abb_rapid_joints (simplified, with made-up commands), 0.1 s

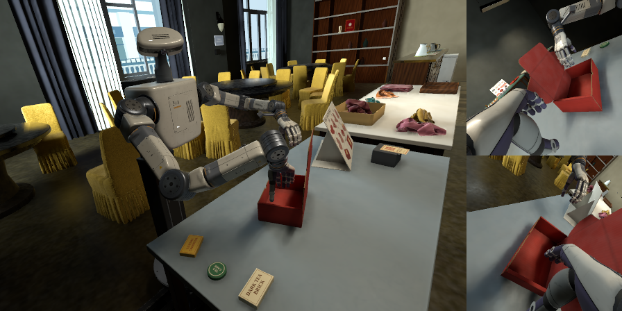R joints 52 17 -33 76 68 -99 -58, 587 -102 137, 1 -11 -99, -8 99 -11, 96, tips 15 -12 123, 21 106 124, 4 106 126, -13 107 122, -28 103 103. L joints 21 70 -26 114 90 -39 -24, 519 261 171, 25 -25 -94, -65 68 -35, 62, tips 15 -8 125, 21 -85 125, 4 -85 125, -13 -86 122, -28 -88 109. Torso joints 693. Base. Camera 830 -784 597, -47 79 -40, 87 48 -8
T_ROB_R: MoveAbsJ [52.2,16.9,-32.7,76.0,67.7,-99.5,-57.6], v10, fine, tool0;
T_ROB_R: g_MoveTo 96.0;
T_ROB_R: Set_thumb [15.3,-12.2,123.0];
T_ROB_R: Set_index [21.3,105.8,123.9];
T_ROB_R: Set_middle [3.8,106.0,125.8];
T_ROB_R: Set_ring [-12.6,107.0,121.7];
T_ROB_R: Set_little [-27.8,103.3,102.8];
T_ROB_L: MoveAbsJ [20.7,69.7,-26.0,114.0,90.4,-39.0,-23.8], v10, fine, tool0;
T_ROB_L: g_MoveTo 61.7;
T_ROB_L: Set_thumb [15.4,-8.3,124.9];
T_ROB_L: Set_index [20.6,-85.1,125.2];
T_ROB_L: Set_middle [4.3,-84.9,125.4];
T_ROB_L: Set_ring [-12.7,-85.9,121.7];
T_ROB_L: Set_little [-27.7,-87.6,109.3];
Set_torso [692.9];
Set_base [0.0,0.0,0.0];

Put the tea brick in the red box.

T_ROB_R: MoveAbsJ [49.9,20.1,-30.2,79.6,66.4,-97.6,-52.1], v150, fine, tool0;
T_ROB_R: g_MoveTo 88.9;
T_ROB_R: Set_thumb [15.3,-4.2,124.0];
T_ROB_R: Set_index [21.3,97.9,124.9];
T_ROB_R: Set_middle [3.8,101.0,124.8];
T_ROB_R: Set_ring [-12.6,102.0,121.7];
T_ROB_R: Set_little [-27.8,99.3,104.8];
T_ROB_L: MoveAbsJ [20.8,69.7,-26.1,114.2,90.2,-39.1,-23.5], v10, fine, tool0;
T_ROB_L: g_MoveTo 61.4;
T_ROB_L: Set_thumb [15.4,-8.4,124.9];
T_ROB_L: Set_index [20.6,-84.4,125.7];
T_ROB_L: Set_little [-27.8,-87.8,109.2];
